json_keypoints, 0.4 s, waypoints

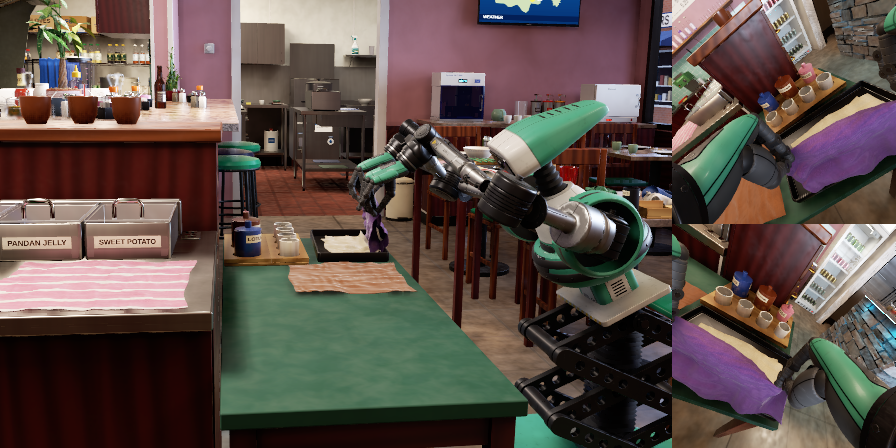R 602 -214 119, 13 9 -99, 99 -8 12, 0, tips 11 50 116, 20 36 119, 4 64 123, -11 43 120, -27 86 110. L 616 -28 120, 13 -9 -99, -99 7 -14, 0, tips 12 -37 121, 20 -41 122, 4 -49 123, -12 -47 122, -28 -88 109. Base. Camera 963 1824 432, -13 -97 -18, -99 13 2
{"right": {"points": [586.3, -224.1, 237.2, 592.0, -212.9, 117.4, 611.8, -214.6, 119.9], "thumb": [10.6, 50.3, 116.0], "index": [19.6, 36.3, 119.4], "middle": [4.5, 64.2, 122.8], "ring": [-11.4, 43.0, 119.9], "little": [-27.5, 85.9, 109.6]}, "left": {"points": [600.4, -17.7, 238.0, 606.3, -27.7, 118.2, 626.1, -29.2, 120.9], "thumb": [12.0, -37.4, 121.1], "index": [20.4, -41.4, 122.3], "middle": [3.6, -48.8, 122.8], "ring": [-12.4, -47.2, 121.8], "little": [-27.7, -88.4, 109.4]}, "base": [0.0, 0.0, 0.000]}

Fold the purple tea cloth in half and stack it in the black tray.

{"right": {"points": [606.8, -223.5, 227.2, 617.3, -212.8, 107.7, 637.0, -214.4, 111.0], "thumb": [17.8, 57.7, 112.6], "index": [18.7, 28.2, 114.4], "middle": [4.5, 64.2, 122.1], "ring": [-11.1, 43.2, 119.5], "little": [-27.4, 85.9, 109.6]}, "left": {"points": [620.1, -16.8, 228.9, 631.2, -27.2, 109.5, 650.9, -28.6, 113.1], "thumb": [18.3, -60.2, 110.3], "index": [18.2, -28.7, 115.4], "middle": [4.4, -43.4, 119.9], "ring": [-12.3, -47.7, 121.8], "little": [-27.3, -88.6, 109.8]}, "base": [0.0, 0.2, 0.000]}
